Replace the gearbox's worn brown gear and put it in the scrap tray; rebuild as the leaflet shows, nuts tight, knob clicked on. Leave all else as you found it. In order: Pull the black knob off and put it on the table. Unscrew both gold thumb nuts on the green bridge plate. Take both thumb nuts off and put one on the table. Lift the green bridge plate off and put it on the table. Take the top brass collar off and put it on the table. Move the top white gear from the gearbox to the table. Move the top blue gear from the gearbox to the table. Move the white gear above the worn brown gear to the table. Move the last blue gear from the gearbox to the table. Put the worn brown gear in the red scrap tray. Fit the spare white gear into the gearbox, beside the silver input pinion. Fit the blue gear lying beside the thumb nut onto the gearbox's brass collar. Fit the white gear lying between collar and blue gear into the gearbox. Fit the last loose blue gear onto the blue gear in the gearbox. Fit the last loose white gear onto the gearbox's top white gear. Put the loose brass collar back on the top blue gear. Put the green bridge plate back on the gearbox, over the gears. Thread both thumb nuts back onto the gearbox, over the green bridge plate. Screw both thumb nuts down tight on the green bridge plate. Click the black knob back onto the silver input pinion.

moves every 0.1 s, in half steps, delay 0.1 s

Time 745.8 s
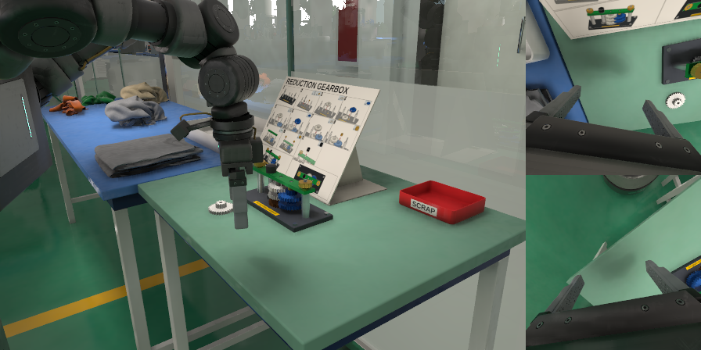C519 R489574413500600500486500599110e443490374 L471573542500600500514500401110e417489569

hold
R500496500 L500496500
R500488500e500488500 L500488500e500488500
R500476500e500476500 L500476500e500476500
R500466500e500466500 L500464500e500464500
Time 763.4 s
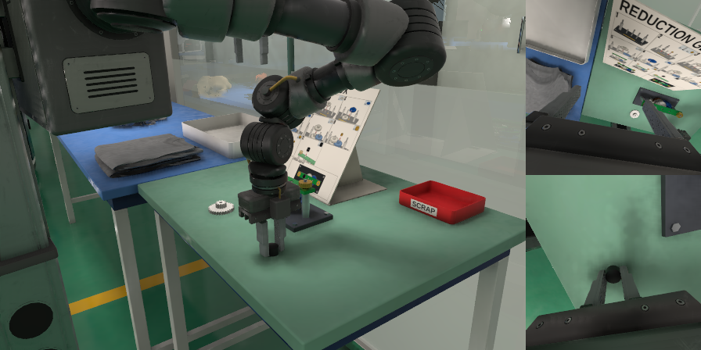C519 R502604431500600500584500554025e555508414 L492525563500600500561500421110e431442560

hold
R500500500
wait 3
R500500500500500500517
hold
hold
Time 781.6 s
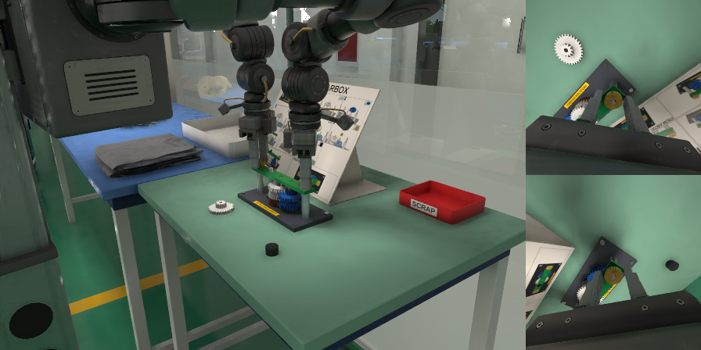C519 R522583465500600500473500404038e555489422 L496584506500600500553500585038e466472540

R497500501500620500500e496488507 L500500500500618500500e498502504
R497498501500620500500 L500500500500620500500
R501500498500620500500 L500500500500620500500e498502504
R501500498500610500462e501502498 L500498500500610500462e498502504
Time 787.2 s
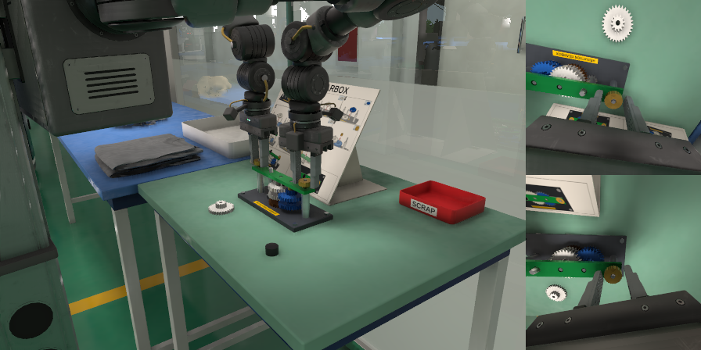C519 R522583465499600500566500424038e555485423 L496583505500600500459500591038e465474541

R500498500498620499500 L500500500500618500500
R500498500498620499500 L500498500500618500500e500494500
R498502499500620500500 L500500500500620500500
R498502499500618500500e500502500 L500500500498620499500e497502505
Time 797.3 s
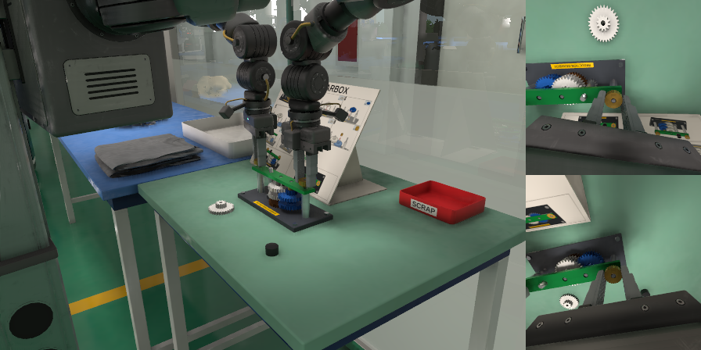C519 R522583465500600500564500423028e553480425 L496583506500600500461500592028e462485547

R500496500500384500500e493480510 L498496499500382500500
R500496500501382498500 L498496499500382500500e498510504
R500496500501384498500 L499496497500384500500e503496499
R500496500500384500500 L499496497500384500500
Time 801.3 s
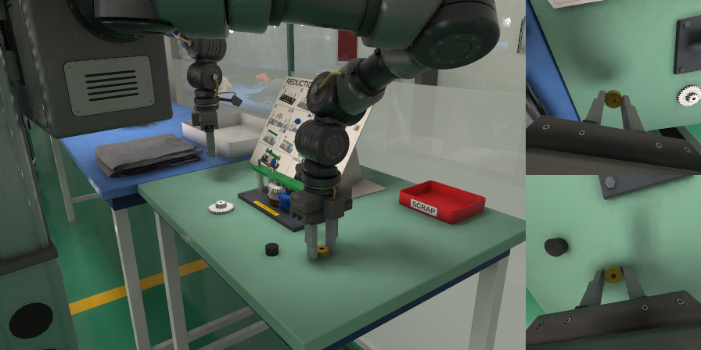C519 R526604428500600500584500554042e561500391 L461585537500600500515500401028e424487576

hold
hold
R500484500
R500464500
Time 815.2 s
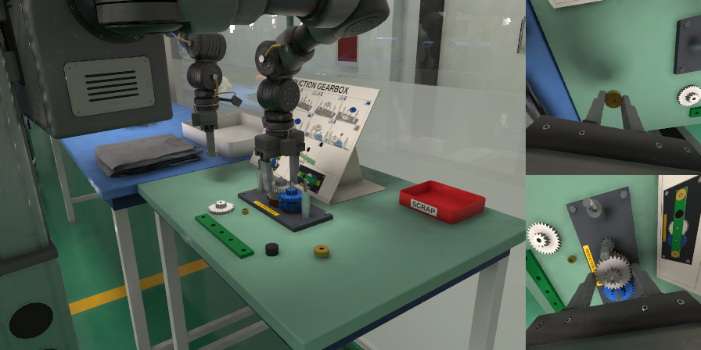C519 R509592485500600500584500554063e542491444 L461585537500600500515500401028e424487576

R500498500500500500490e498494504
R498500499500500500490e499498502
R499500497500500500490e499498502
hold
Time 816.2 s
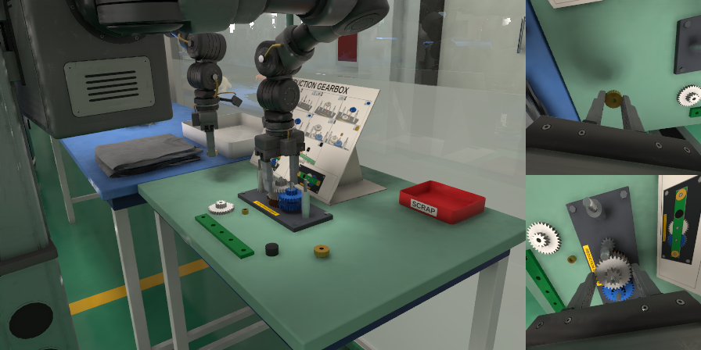C519 R509592485500600500584500554062e541490445 L461585537500600500515500401028e424487576

R500458500
R500440500
R503436495
R523446469
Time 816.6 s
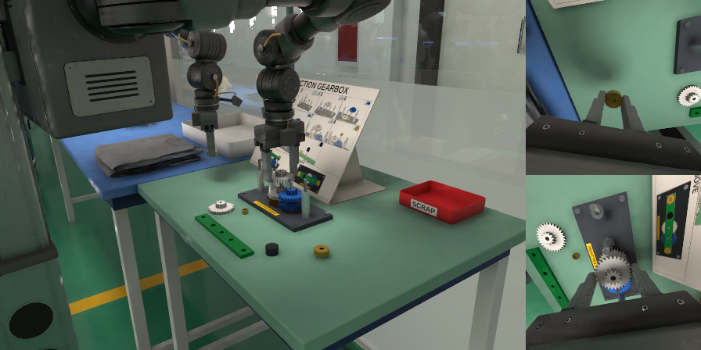C519 R509584485500600500585500553062e542485444 L461585537500600500515500401028e424487576

R547464441
R563484422
R570496415
R571502413
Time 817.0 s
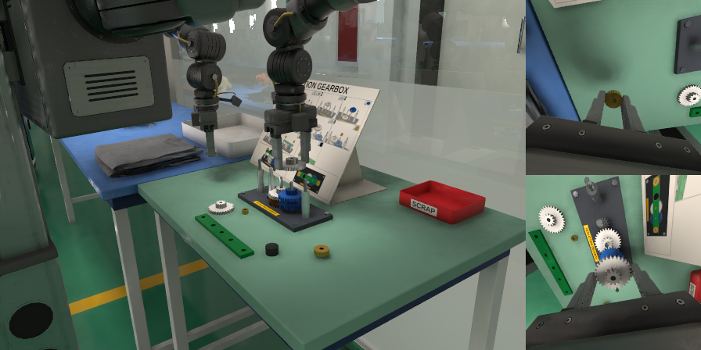C519 R517576475500600500584500554062e549478432 L461585537500600500515500401028e424487576

R566508417e538498407
R560530425e529514418
R551556437e524532433
R534580457e513558462
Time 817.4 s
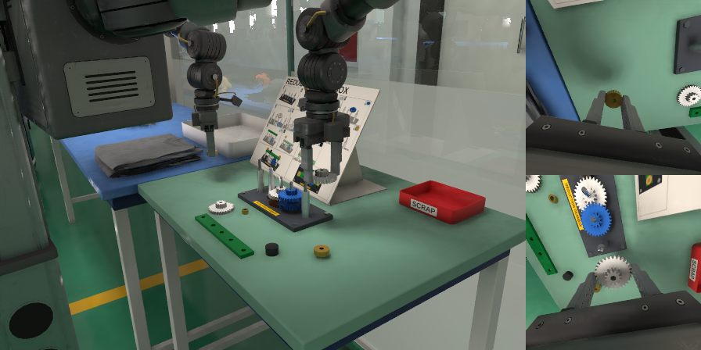C519 R531579458500600500584500554062e558479412 L461585537500600500515500401028e424487576

R520596474e505572482
R508594489e499572497
R503578499e495558504
R499552502e496534507
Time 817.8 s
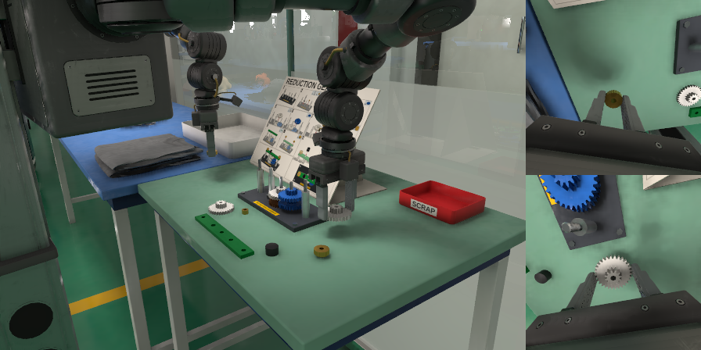C519 R537597451499600499584501553062e560492407 L461585537500600500515500401028e424487576

R500524500e497516505
R498508499
hold
R500500500
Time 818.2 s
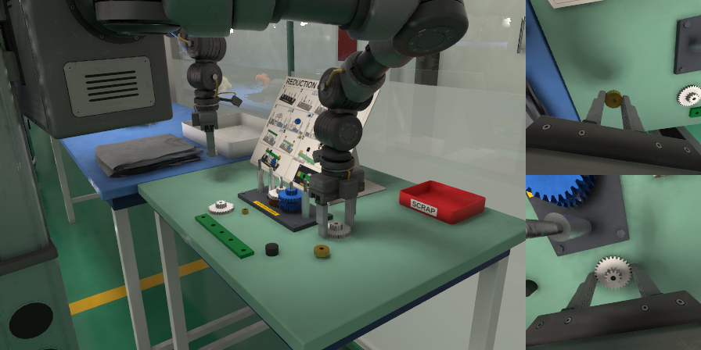C519 R536605451500600500584500554062e559498408 L461585537500600500515500401028e424487576

hold
R500500500500500500515
hold
hold
hold
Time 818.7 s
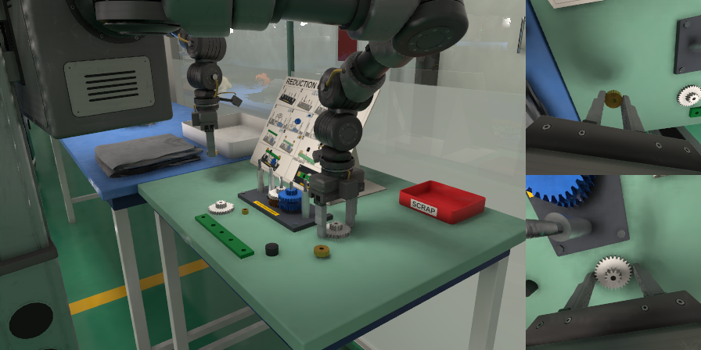C519 R536605451500600500584500554075e559498408 L461585537500600500515500401028e424487576

hold
hold
R500484500
R500464500
R499434502
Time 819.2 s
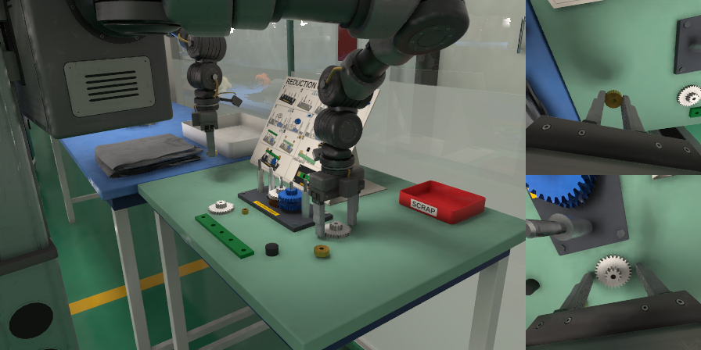C519 R537602451500600500584500554077e559497408 L461585537500600500515500401028e424487576

R495410504
R484398517
R473402531
R453428555e480446560
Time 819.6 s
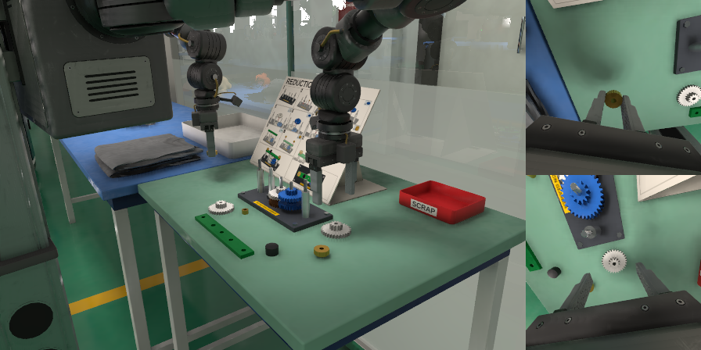C519 R534584454500600500584500553077e560485407 L461585537500600500515500401028e424487576

R437458573e471468586
R427486584e460492603
R428506582e458510598
R445534562e465528576
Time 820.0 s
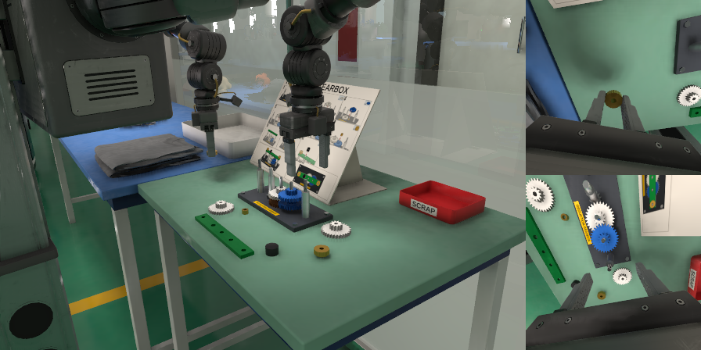C519 R521576469500600500584500554077e554477423 L461585537500600500515500401028e424487576

R463556540
R484574518
R495578504
R501554498
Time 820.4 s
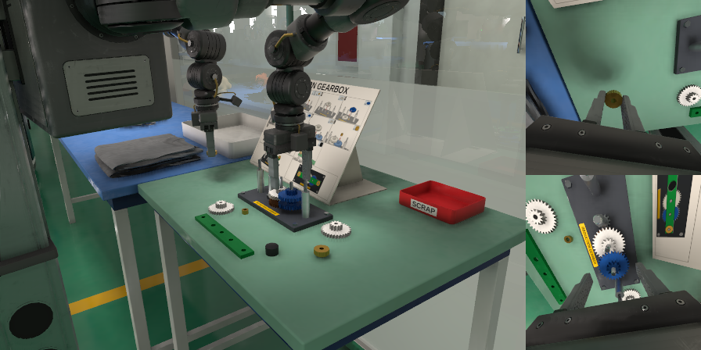C519 R514589477500600499585501553077e547486436 L461585537500600500515500401028e424487576

R501526498
hold
hold
hold
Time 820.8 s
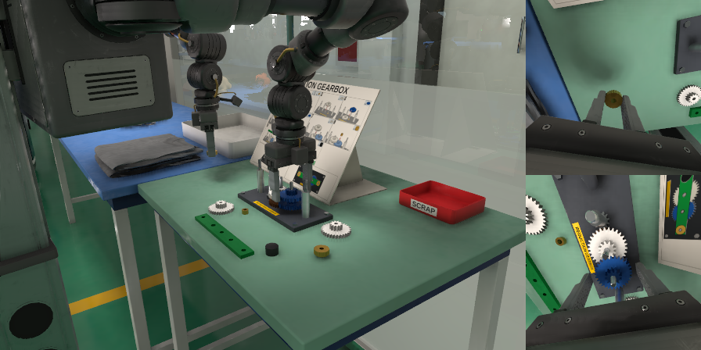C519 R514594476500600500584500554077e547492437 L461585537500600500515500401028e424487576

R500500500500500500460
R500500500500500500460
R500500500500500500460
R500500500500500500460
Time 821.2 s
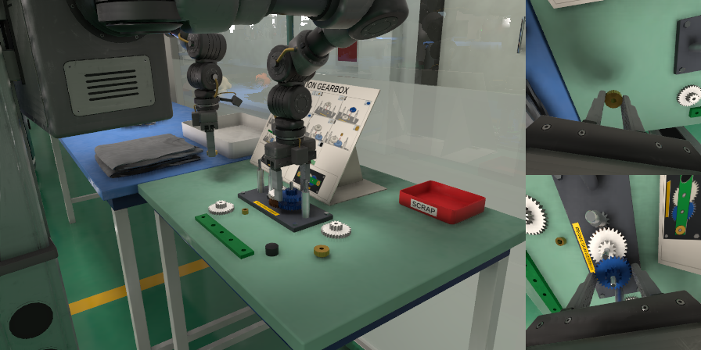C519 R515594476500600500584500554063e547492437 L461585537500600500515500401028e424487576

R500500500500500500490
R500500500500500500490
R500500500500500500490
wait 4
R501478498
R501454498
R500434500
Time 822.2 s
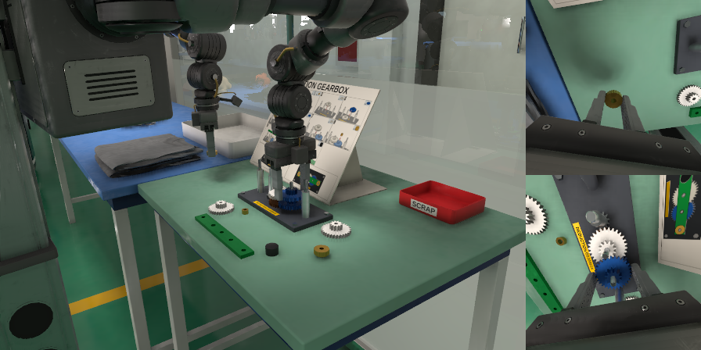C519 R515593476500600500584500554062e547491437 L461585537500600500515500401028e424487576

R497430494
R482442470
R467466442
R459494424
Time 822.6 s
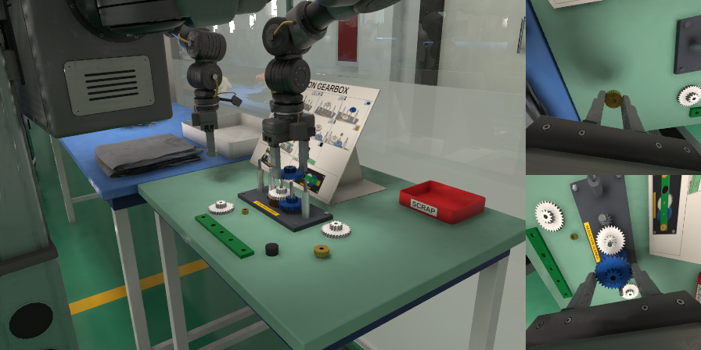C519 R513579474500600500584500554062e549481434 L461585537500600500515500401028e424487576

R456518416e510516485
R454538419e505534496
R459552431e501550503
R470570446
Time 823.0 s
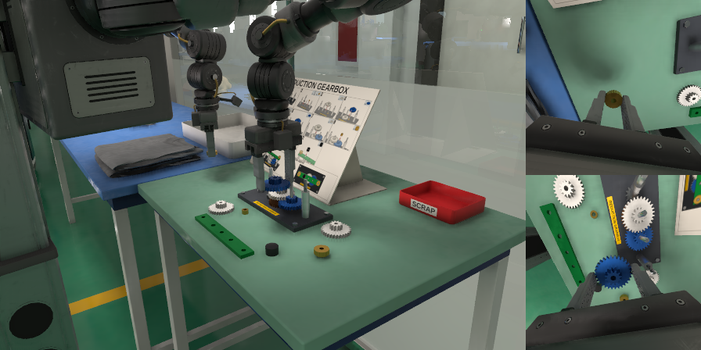C519 R504582457500600500584500554062e550484431 L461585537500600500515500401028e424487576

R479582462
R489582478
R495570493
R498546499
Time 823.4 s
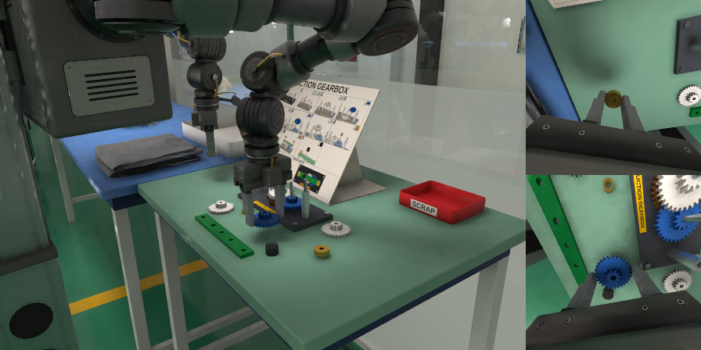C519 R499598449500600499584501554062e550500431 L461585537500600500515500401028e424487576

R500524500
hold
R500502500
hold
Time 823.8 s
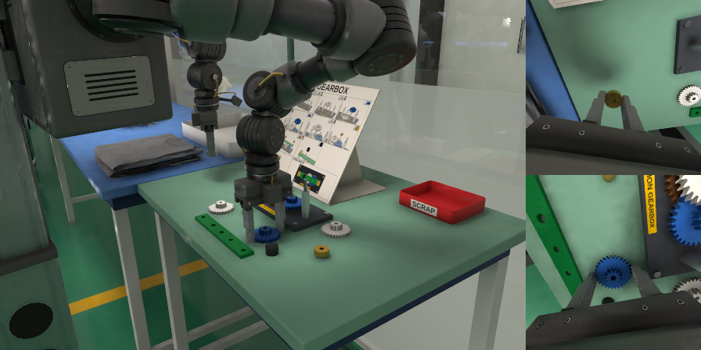C519 R499605449500600500584500554062e549506429 L461585537500600500515500401028e424487576

hold
R500500500500500500515
hold
hold
hold
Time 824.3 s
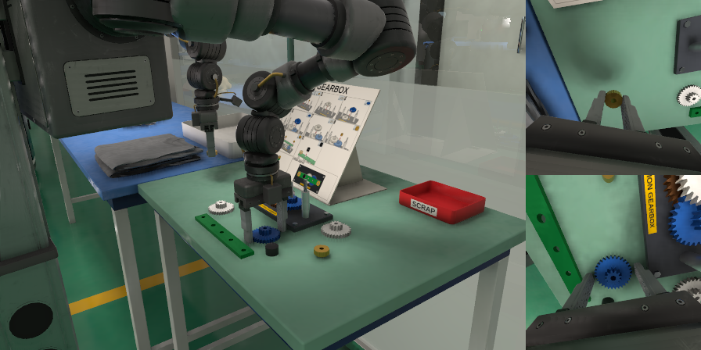C519 R499605449500600500584500554077e549506429 L461585537500600500515500401028e424487576

hold
hold
R500484500
R500466500
R502438505
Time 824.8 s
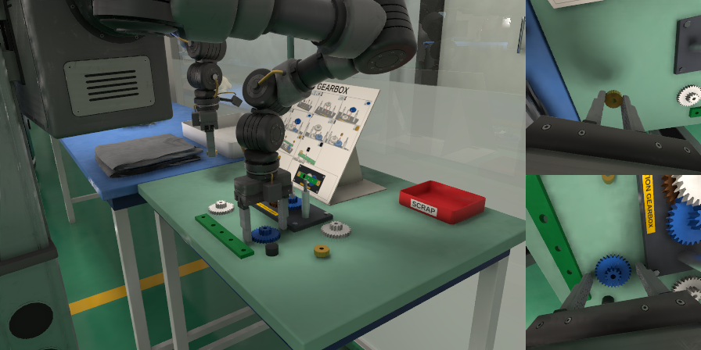C519 R499602449500600500585500553077e549506430 L461585537500600500515500401028e424487576

R505416516e502416517
R510412541
R516422565
R522440584
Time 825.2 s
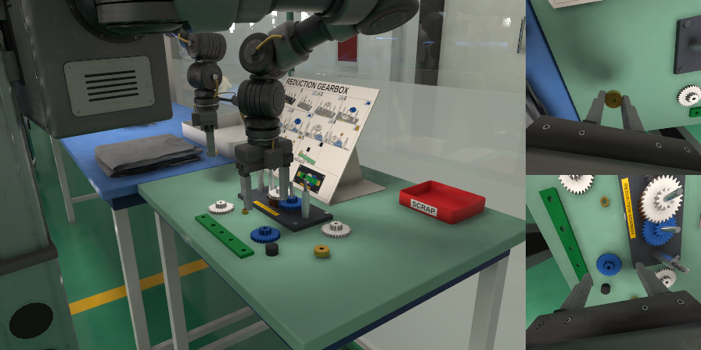C519 R501586455500600500584500554077e550490433 L461585537500600500515500401028e424487576

R526456597
R528474603
R528490601
R522520579
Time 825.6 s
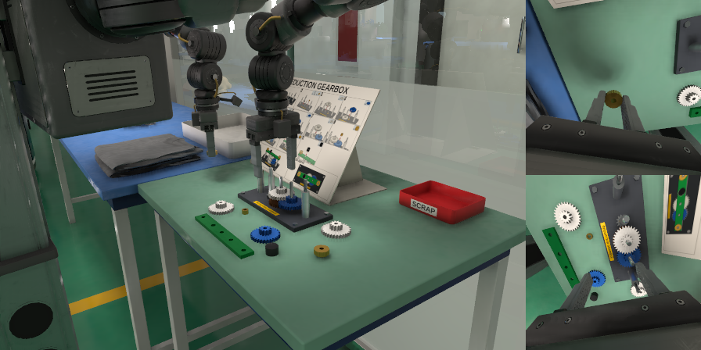C519 R506578475500600499584500554077e546481438 L461585537500600500515500401028e424487576

R514548555
R508564527
R504566509
R501558498
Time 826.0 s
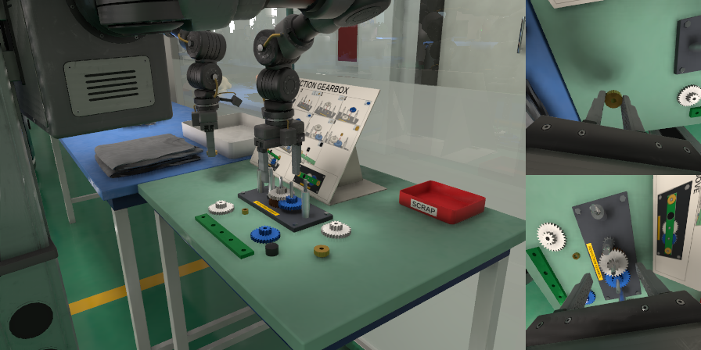C519 R509588486500600499584501554077e542487444 L461585537500600500515500401028e424487576

R499548497
R498530499
R500516500
hold
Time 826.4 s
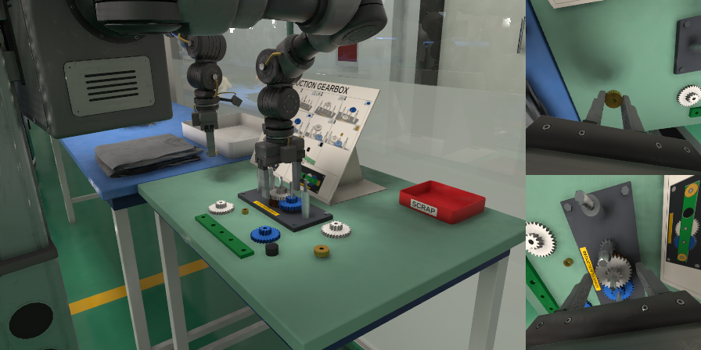C519 R509596485500600499584500554077e541495445 L461585537500600500515500401028e424487576

hold
R499500497500500500460
R498500499500500500460
R500500500500500500460
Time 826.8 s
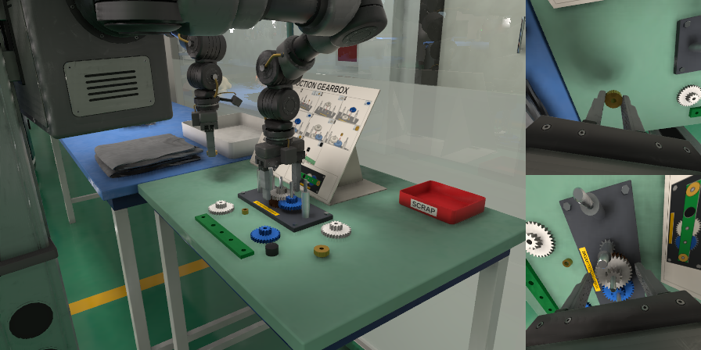C519 R509597485500600500584500554067e541495445 L461585537500600500515500401028e424487576

R500500500500500500460
R500500500500500500490
R500500500500500500490
R500500500500500500490
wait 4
R500472500e502474501
R500444500e505454498
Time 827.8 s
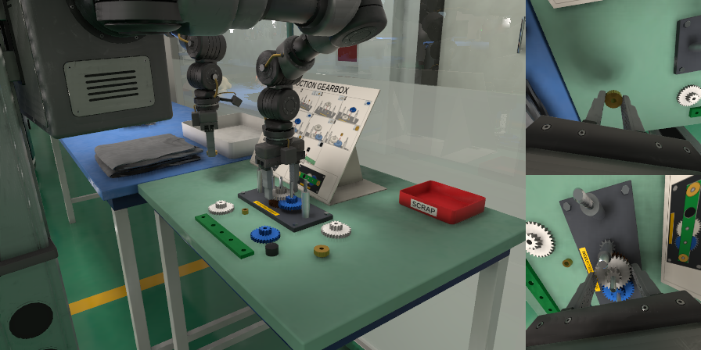C519 R509596485500600499584500554062e541495445 L461585537500600500515500401028e424487576

R500422500e510438494
R496420495500500500500e507440490
R478436477e505452491
R456462454
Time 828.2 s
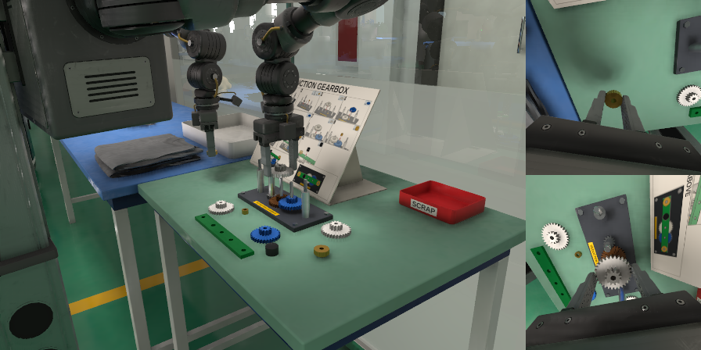C519 R508581485500600500584500554062e542484444 L461585537500600500515500401028e424487576

R444492443 L500498500
R440520437
R439542439
R448556448
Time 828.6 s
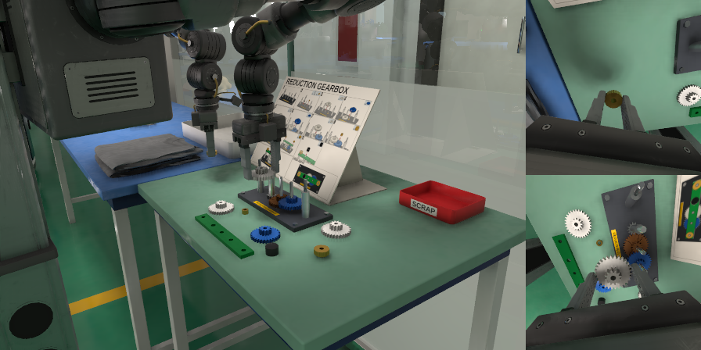C519 R496581472500600500584500554062e542483444 L461585537500600500515500401028e424487576

R460574461
R475582474
R487578486
R496564495e492550498
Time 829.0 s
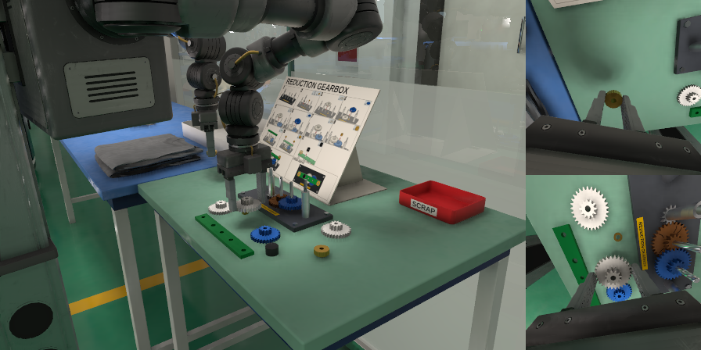C519 R489596465500600499584500554062e539497446 L461585537500600500515500401028e424487576

R499544497
R500524500
R500508500
hold
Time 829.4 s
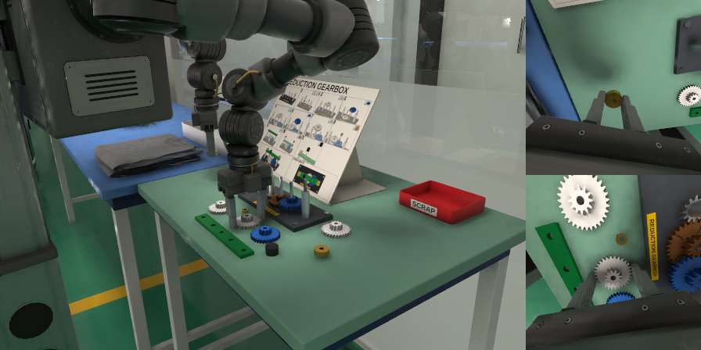C519 R489605465500600500584500554062e538505446 L461585537500600500515500401028e424487576

hold
R500502500500500500515
hold
hold
hold
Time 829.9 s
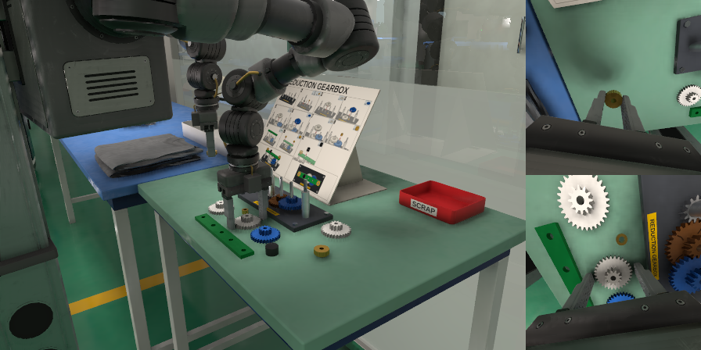C519 R489605465500600500584500554077e538506446 L461585537500600500515500401028e424487576

hold
hold
R500484500
R500464500
R503442499
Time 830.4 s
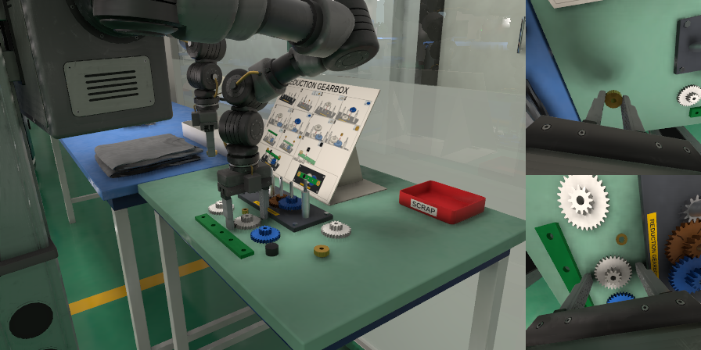C519 R489604465500600500584500554077e538505446 L461585537500600500515500401028e424487576

R508424502
R524418510
R540422519
R559434526
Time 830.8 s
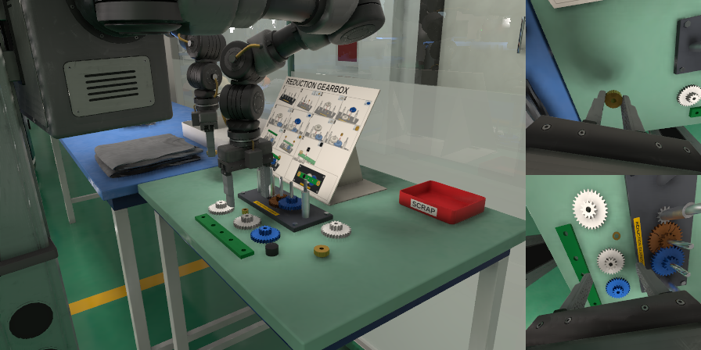C519 R491589466500600500584500554077e541492445 L461585537500600500515500401028e424487576

R572450531
R581472536e524464463
R580492537e517480473
R562520528
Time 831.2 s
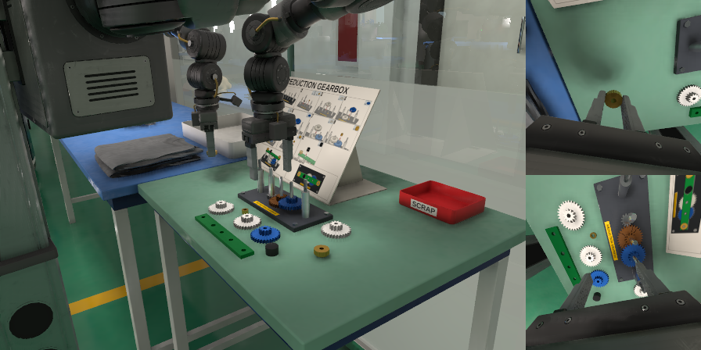C519 R505578472500600500584500554077e546481438 L461585537500600500515500401028e424487576

R536544517
R517566507
R504574502
R498570499
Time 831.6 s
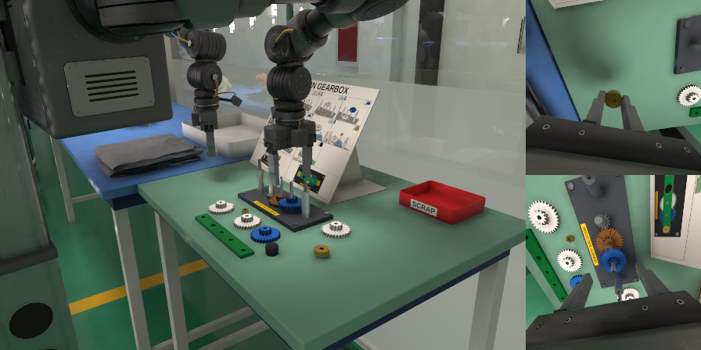C519 R515586477500600499584501554077e548486436 L461585537500600500515500401028e424487576

R498556499
R500534500
R498518499
hold
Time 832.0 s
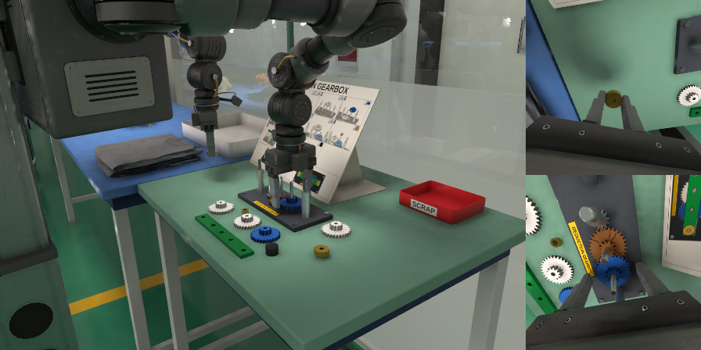C519 R514598476500600499584501554077e547496437 L461585537500600500515500401028e424487576

hold
hold
R500500500500500500460
R500500500500500500460
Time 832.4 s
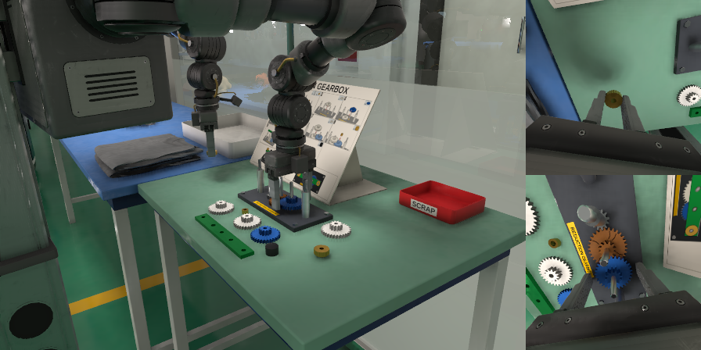C519 R514599476500600500584500554077e547497437 L461585537500600500515500401028e424487576

R500500500500500500460
R500500500500500500490
R500500500500500500490
R500500500500500500490
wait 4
R501464498
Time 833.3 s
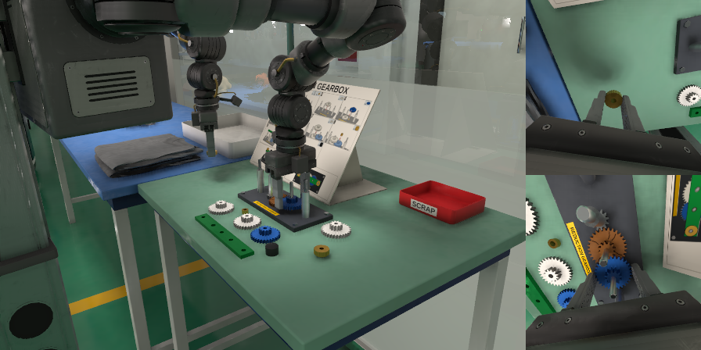C519 R515599476500600500584500554062e546497437 L461585537500600500515500401028e424487576

R501428498
R500404500
R499404493
R502426458e519440465
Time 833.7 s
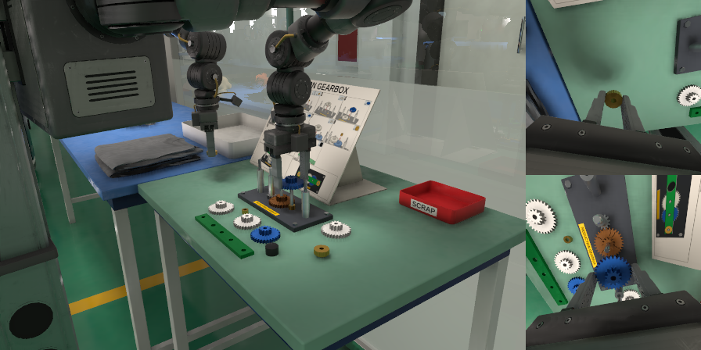C519 R514584476500600500584500554062e548487436 L461585537500600500515500401028e424487576

R506458420e528462442
R510484395e538480423
R512502387
R508528394
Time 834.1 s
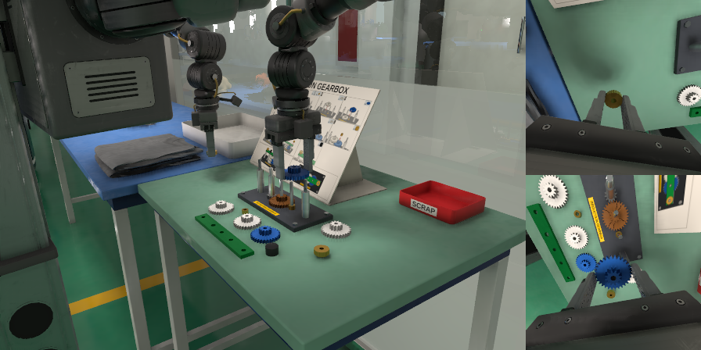C519 R516576459500600500584500554062e553478424 L461585537500600500515500401028e424487576

R505554403
R503578434
R503596459
R503596481e501576485
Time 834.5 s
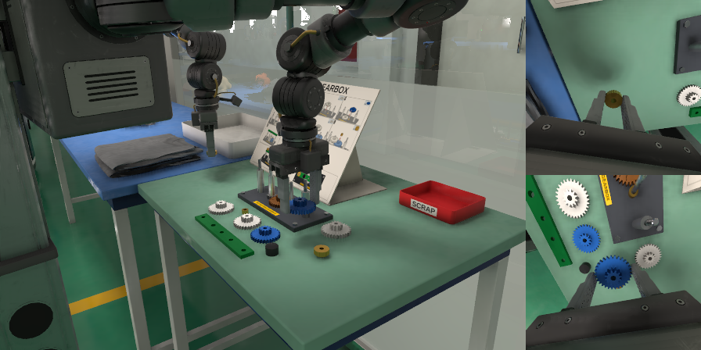C519 R517589442500600499584500554062e559488410 L461585537500600500515500401028e424487576

R502582492
R499554497
R498528499
hold
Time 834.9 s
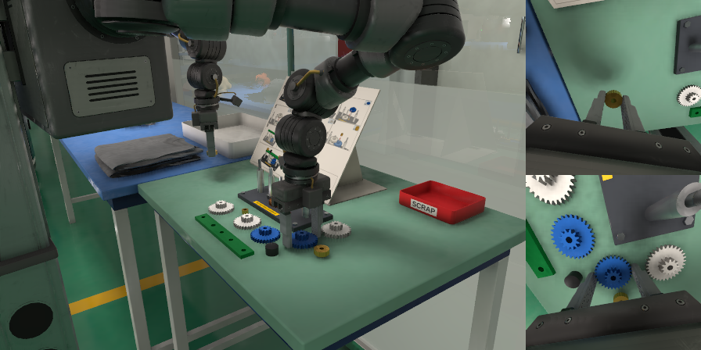C519 R517604440500600499584500554062e558502408 L461585537500600500515500401028e424487576

hold
hold
R500502500500500500515
hold
hold
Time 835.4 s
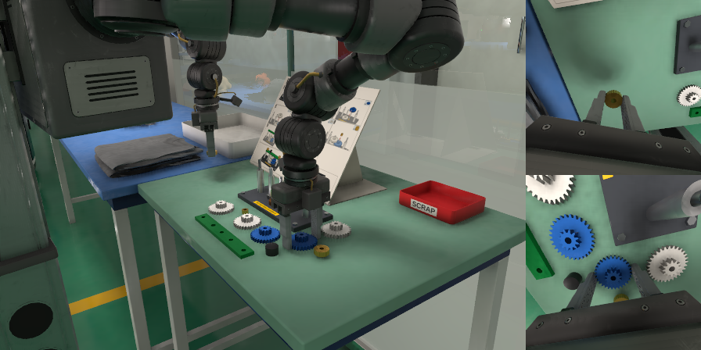C519 R517605440500600500584500554063e558503408 L461585537500600500515500401028e424487576

R500500500
hold
hold
hold
R500484500
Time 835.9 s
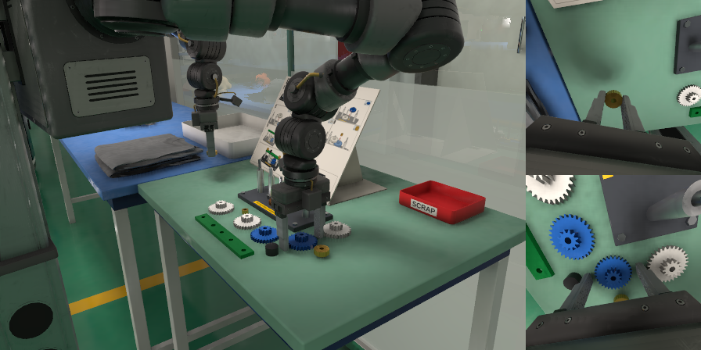C519 R517605440500600499584500554077e558503408 L461585537500600500515500401028e424487576

R500464500
R500436504
R497414510
R494402529
